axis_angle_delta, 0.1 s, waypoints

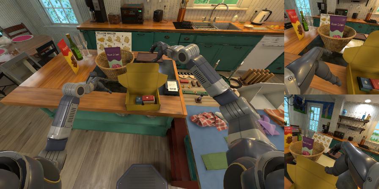R 695 -64 360, 36 52 -77, 88 10 47, 52, tips 15 13 124, 24 80 125, 6 81 126, -10 40 66, -21 39 60. L 595 231 198, 31 -57 -76, -90 -44 -4, 96, tips 15 11 123, 24 -104 125, 6 -105 126, -11 -40 72, -21 -38 69. Base. Head 0 49. Camera 112 0 677, 65 0 -76, 0 -100 0

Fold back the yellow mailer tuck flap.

right position: 0.0 0.0 -0.1; gripper: 5.2; thumb: 0.0 0.0 0.0; index: 0.0 0.0 0.0; middle: 0.0 0.0 0.0; ring: 0.0 0.0 0.0; little: 0.0 0.1 0.0
left position: 0.0 -0.1 -0.1; rotation: 0.63 -0.39 -0.67 0.4; gripper: 9.5; thumb: 0.0 0.1 0.0; index: 0.0 -0.2 0.0; middle: 0.0 -0.1 0.0; ring: 0.0 0.0 -0.2; little: 0.0 -0.1 -0.9
base: 0.0 0.0 0.0
head: -0.1 0.0
